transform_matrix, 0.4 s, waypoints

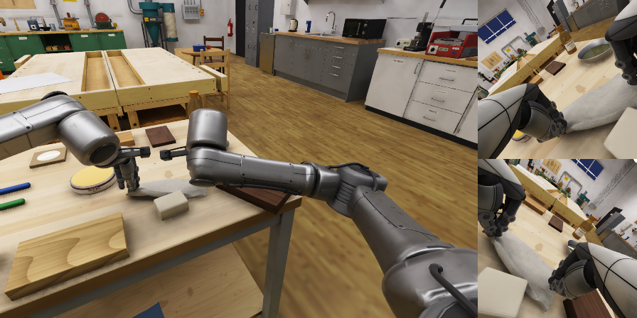R 671 -192 52, 8 -1 -100, 98 -17 8, 0, tips 18 49 133, 25 56 136, 6 48 134, -11 51 131. L 723 -29 52, 7 -2 -100, -97 22 -7, 0, tips 17 -44 135, 25 -51 135, 7 -56 137, -11 -51 132. Camera 136 -42 449, 75 -39 -53, -46 -89 0
right matrix: 0.167 0.982 0.084 0.671 0.986 -0.167 -0.013 -0.192 0.001 0.085 -0.996 0.052; gripper: 0.000; thumb: 0.018 0.049 0.133; index: 0.025 0.056 0.136; middle: 0.006 0.048 0.134; ring: -0.011 0.051 0.131
left matrix: -0.221 -0.973 0.069 0.723 -0.975 0.221 -0.017 -0.029 0.001 -0.071 -0.997 0.052; gripper: 0.000; thumb: 0.017 -0.044 0.135; index: 0.025 -0.051 0.135; middle: 0.007 -0.056 0.137; ring: -0.011 -0.051 0.132

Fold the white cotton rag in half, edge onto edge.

right matrix: 0.168 0.982 0.085 0.677 0.986 -0.167 -0.013 -0.194 0.001 0.086 -0.996 0.061; thumb: 0.018 0.051 0.132; index: 0.024 0.052 0.134; middle: 0.006 0.054 0.135; ring: -0.011 0.055 0.131
left matrix: -0.220 -0.972 0.076 0.728 -0.975 0.220 -0.020 -0.031 0.003 -0.078 -0.997 0.062; thumb: 0.019 -0.063 0.127; index: 0.022 -0.042 0.130; middle: 0.006 -0.048 0.133
